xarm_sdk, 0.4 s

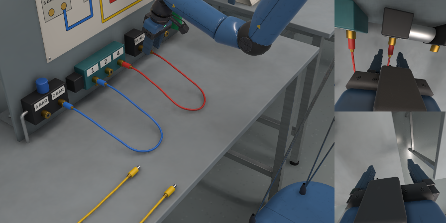R 581 -241 133, 9 0 -100, 0 -100 0, 94. L 622 218 105, 30 2 -95, 5 -100 0, 42. Base. Camera -362 1274 955, 52 -60 -61, -76 -65 -1
right.set_servo_cartesian([581.1, -240.7, 133.5, -180.0, -4.9, 0.1])
right.set_gripper_position(850)
left.set_servo_cartesian([621.9, 217.8, 105.4, -179.7, -17.7, 3.0])
left.set_gripper_position(375)
base.move(0.0, 0.0, 0.0)

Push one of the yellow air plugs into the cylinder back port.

right.set_servo_cartesian([580.5, -240.7, 133.9, -180.0, -5.0, 0.1])
left.set_servo_cartesian([563.1, 269.5, 115.7, -180.1, -17.4, -10.3])
